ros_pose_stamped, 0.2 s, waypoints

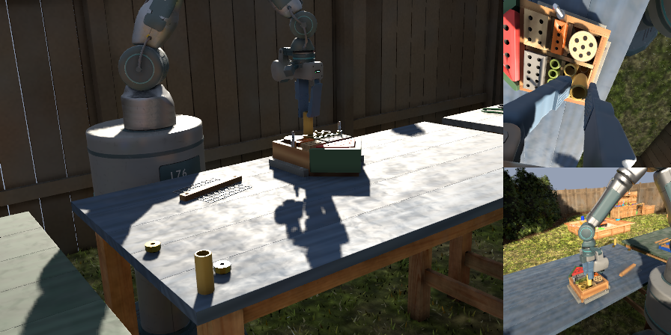R 365 307 895, -1 0 -100, -98 21 1, 27. Base. Camera 1367 -916 1191, -68 68 -28, 71 70 -5
pose: {position: {x: 0.3651, y: 0.3072, z: 0.8949}, orientation: {x: 0.627, y: -0.779, z: -0.004, w: 0.003}}
gripper: {position: 0.0267}
base: {forward: 0.0000, left: 0.0000, turn_left: 0.000}

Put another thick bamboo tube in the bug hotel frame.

pose: {position: {x: 0.3649, y: 0.3074, z: 0.8898}, orientation: {x: 0.627, y: -0.779, z: -0.004, w: 0.003}}
gripper: {position: 0.0003}
base: {forward: 0.0001, left: 0.0000, turn_left: 0.000}
